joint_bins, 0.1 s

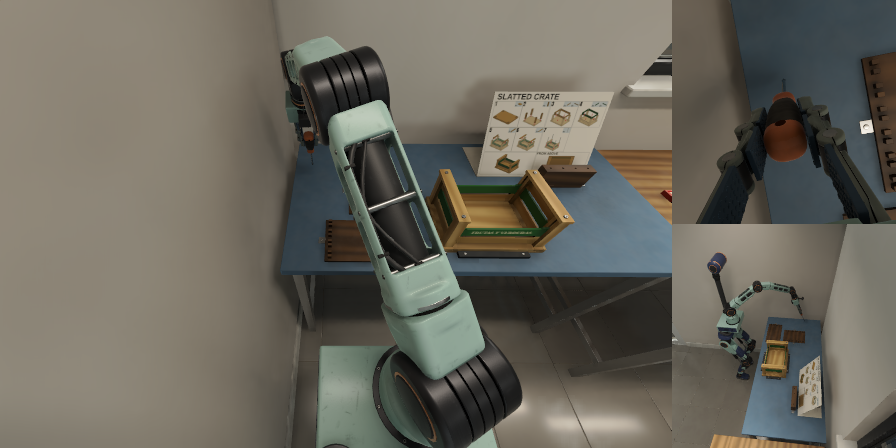R joints -26 51 -12 60 4 50 15, 732 225 185, 36 1 -93, 6 -100 1, 31. Torso joints 367. Base. Head 0 53. Camera -5 135 687, 61 0 -79, 0 -100 0

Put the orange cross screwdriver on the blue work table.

128 132 129 123 128 127 127 40 128 128 128 128 128 128
